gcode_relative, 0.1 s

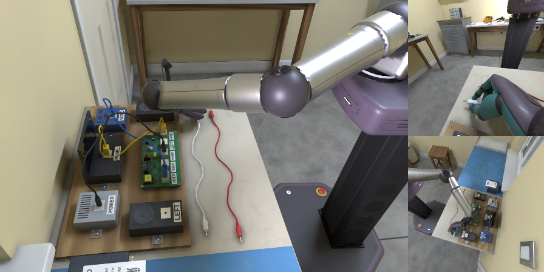R 529 -141 25, 6 -64 -76, -100 -5 -3, 0, tips 15 35 124, 16 57 126, 6 43 69, -10 40 61, -21 40 55. Base. Camera 545 690 656, -5 -74 -68, -100 4 3

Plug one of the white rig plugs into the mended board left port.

G91 G1 X-17.5 Y-0.8 Z4.4 A1.2 B-1.8 C-0.9 S0.0
M100 (little) -0.3 0.2 -1.3
